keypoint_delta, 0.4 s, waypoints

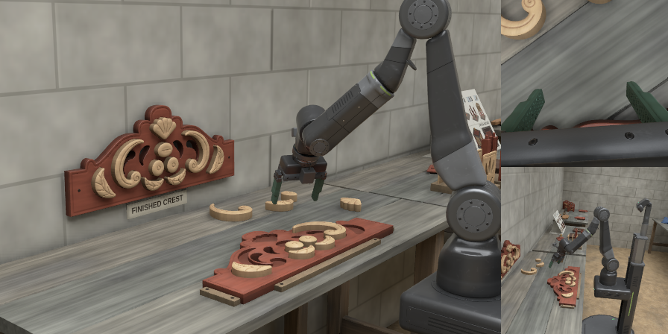R 119 447 1705, -15 91 39, 94 1 34, 103. Base. Camera 533, 0 21 98, 100 -1 0

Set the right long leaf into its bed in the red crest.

R482522658498500489491498508 B500500500
